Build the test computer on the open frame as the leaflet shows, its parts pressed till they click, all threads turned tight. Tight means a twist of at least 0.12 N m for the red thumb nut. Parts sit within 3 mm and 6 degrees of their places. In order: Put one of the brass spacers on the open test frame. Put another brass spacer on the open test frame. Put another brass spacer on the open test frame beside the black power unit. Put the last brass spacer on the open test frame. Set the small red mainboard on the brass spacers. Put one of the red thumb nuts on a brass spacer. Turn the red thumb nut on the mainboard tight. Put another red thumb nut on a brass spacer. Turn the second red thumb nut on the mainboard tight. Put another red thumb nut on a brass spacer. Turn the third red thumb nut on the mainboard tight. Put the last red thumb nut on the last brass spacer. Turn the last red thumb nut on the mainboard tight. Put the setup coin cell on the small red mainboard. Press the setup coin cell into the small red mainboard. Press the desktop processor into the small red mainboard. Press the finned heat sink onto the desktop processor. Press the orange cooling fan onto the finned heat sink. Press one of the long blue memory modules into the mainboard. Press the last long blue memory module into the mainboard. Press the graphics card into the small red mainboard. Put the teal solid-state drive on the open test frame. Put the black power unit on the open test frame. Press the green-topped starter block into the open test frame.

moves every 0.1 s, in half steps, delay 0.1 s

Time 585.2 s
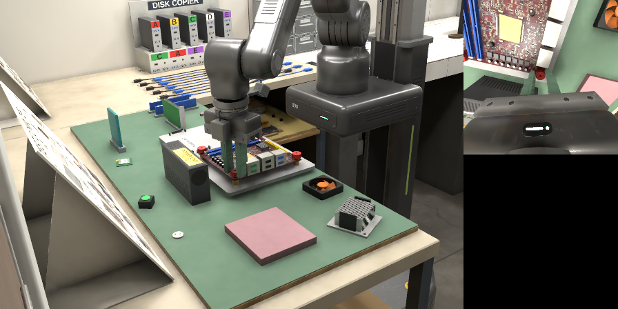C524 R498607466500600500576500435023e540477509

hold
hold
hold
hold
R501498502500546500500
R501498502500592500500
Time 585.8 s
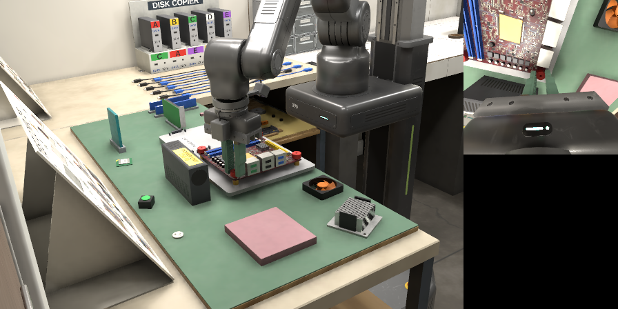C524 R498607466500600500573500431017e539477509

R501498502500608500500
R501498502498610501500
R501498502498610501500
R501498502500610500500
R501498502500610500500
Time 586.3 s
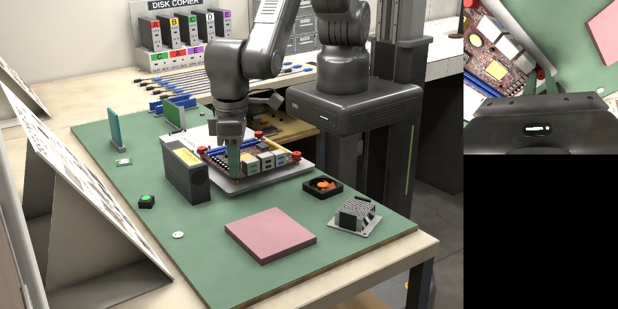C524 R498607466500600500470500405017e539477509

R501498502500612500500
R501498502500612500500
R501496502500610500500
R501496502500610500500
R501496502500610500500
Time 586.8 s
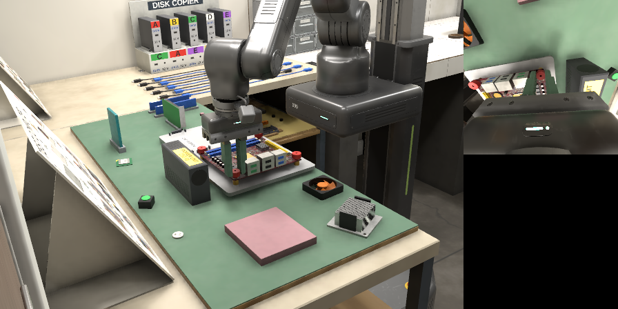C524 R498607466500600500405500468017e539477509

R501496502500610500500
R501496502500612500500
R501496502500612500500
R501496502498610501500
R501496502498610501500
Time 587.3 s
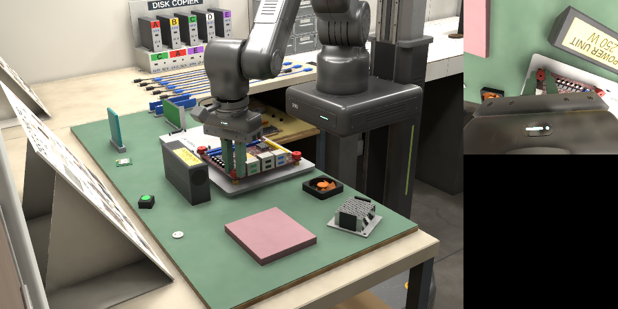C524 R498608466500600500425500566017e539477509

R501496502500610500500
R501496502500610500500
R501496502500612500500
R501496502500612500500
R499496503500610500500
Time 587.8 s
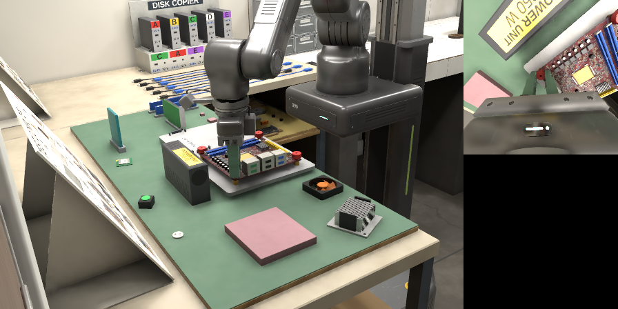C524 R499608466500600500519500598017e539477509

R499496503500610500500
R499496503500610500500
R501496502500610500500
R501496502500612500500
R501496502500612500500
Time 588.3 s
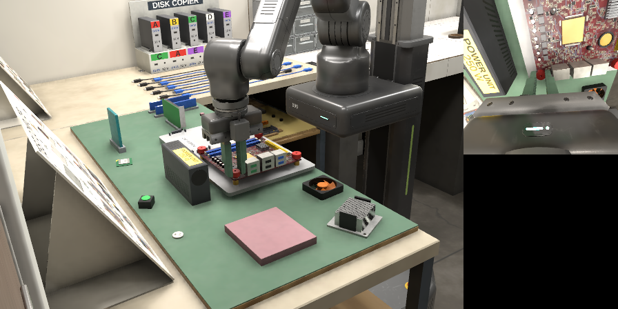C524 R498608466500600500594500534017e539477509

R501496502500602500510
R501496502500564500506
R501496502500524500500
hold
hold
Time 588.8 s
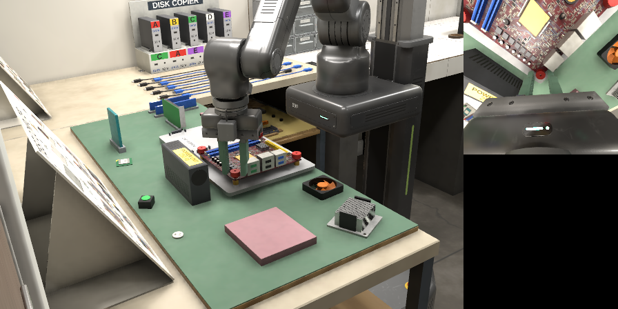C524 R498607466500600500597500474027e539477509

hold
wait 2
R500498504500484500500
R499498503500464500500
R499498503500434500500
R501498502500408500500
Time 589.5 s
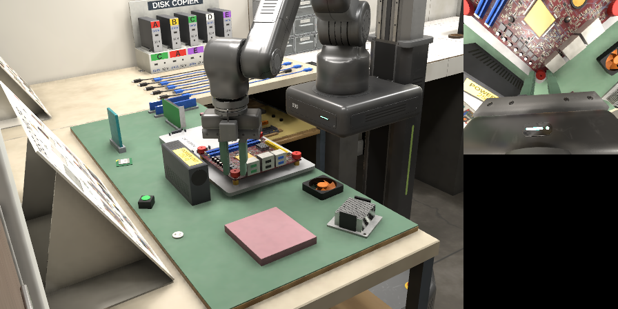C524 R498607466500600500599500487023e539477509

R501498502500398500500
R501498502500396500500
R501500502500394500500
R501500502500394500500
R499498503500396500500
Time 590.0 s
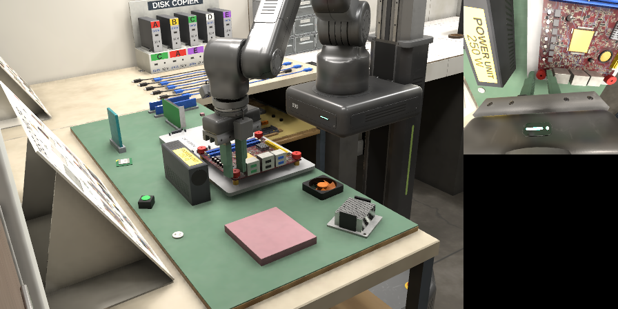C524 R498607466500600500570500572023e539477509

R500496504499396498500
R502498503499394498500
R501498502500394500500
R501498502500396500500
R501498502500396500500
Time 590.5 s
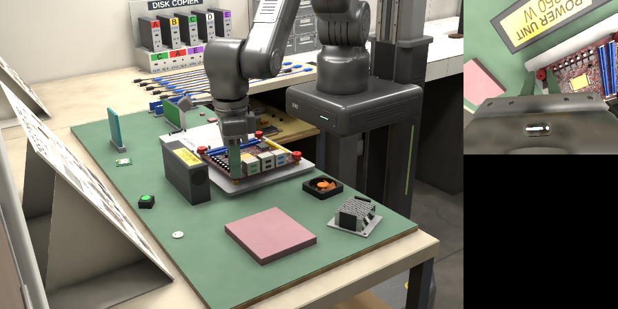C524 R498607466500600500478500598023e539477509

R499498503498394501500
R499498503500394500500
R501498502500396500500
R501500502500396500500
R502498503500394500500
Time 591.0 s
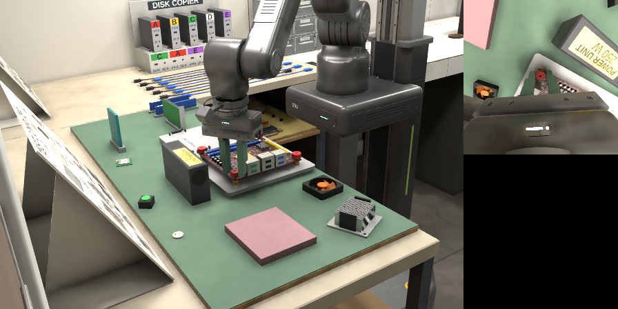C524 R498607466500600500407500536023e539477509

R501498502500394500500
R501498502500394500500
R499498503500394500500
R499498503500396500500
R501498502500396500500
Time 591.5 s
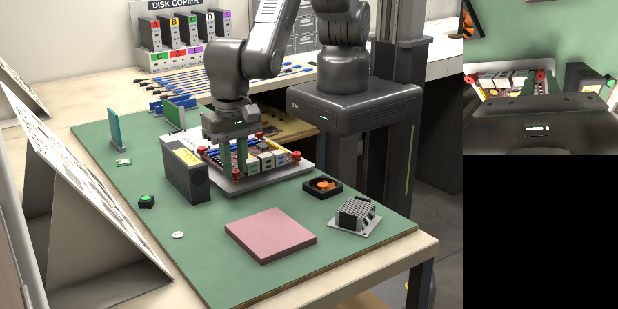C524 R498607466500600500419500441023e539477509

R501498502500394500500
R501498502500394500500
R499498503500396500500
R502498503500396500500
R502498503499394498500
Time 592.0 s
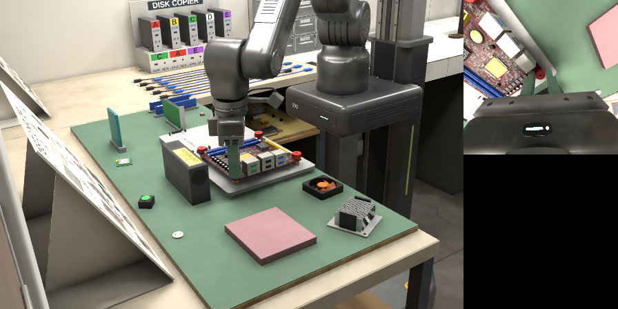C524 R498607466500600501514501401023e540477509

R501498502499398498500
R499500503498424501500
R501500502498452501500
R502498503500476500500
hold
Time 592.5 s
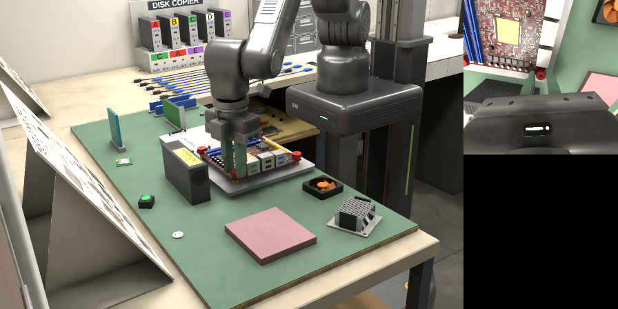C524 R498607466500600500574500432023e539477509

hold
R501498502500500500477
hold
hold
hold
hold
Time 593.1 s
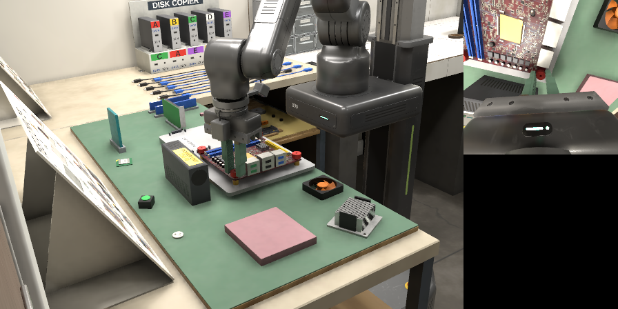C524 R498607466500600500576500435019e540477509

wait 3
R501498502500546500500
R501498502500594500500
R501498502498610501500
R501498502498610501500
R501498502500610500500
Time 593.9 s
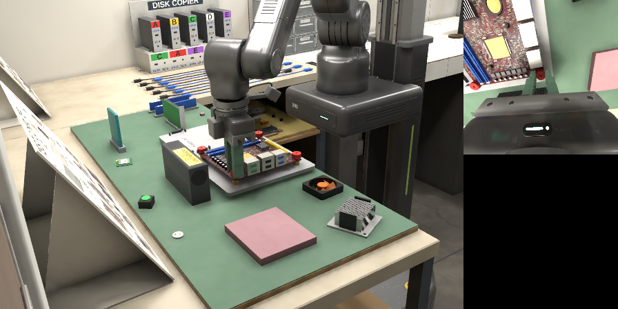C524 R498607466500600500531500405019e539477509

R501498502500610500500
R501498502500610500500
R501498502500612500500
R501498502500612500500
R501498502500610500500
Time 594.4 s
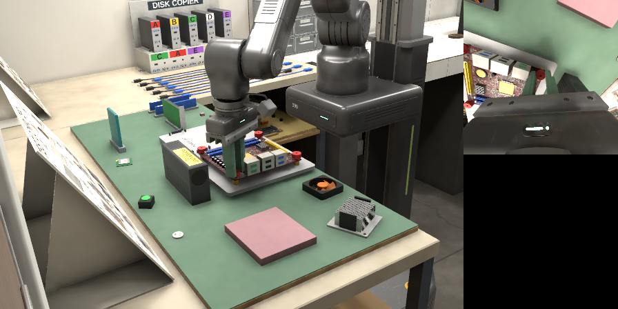C524 R498607466500600500434500425019e540477509

R501498502500610500500
R501498502498610501500
R501498502498610501500
R501498502500612500500
R501498502500612500500
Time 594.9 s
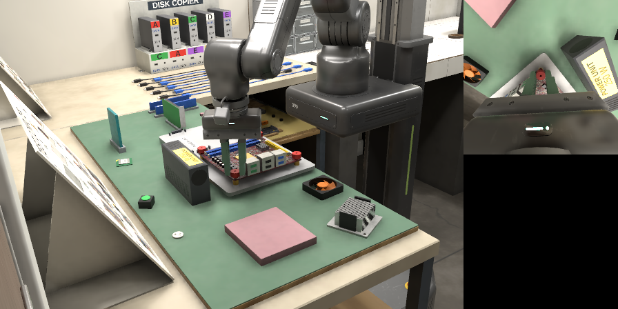C524 R498607466500600500402500519019e539477509

R501498502500610500500
R501498502500610500500
R501498502500610500500
R501498502500610500500
R501498502500610500500
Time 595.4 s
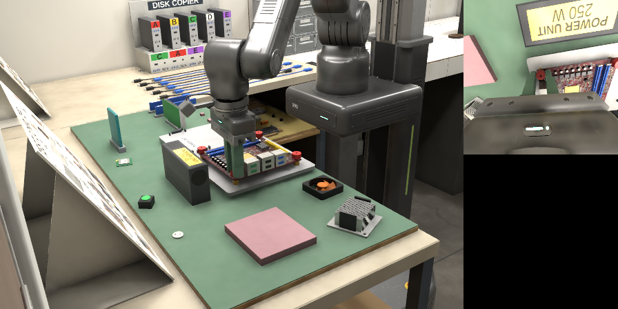C524 R498607466500600500467500594019e539477509

R501498502500612500500
R501498502500612500500
R501496502500610500500
R501496502500610500500
R501496502500610500500
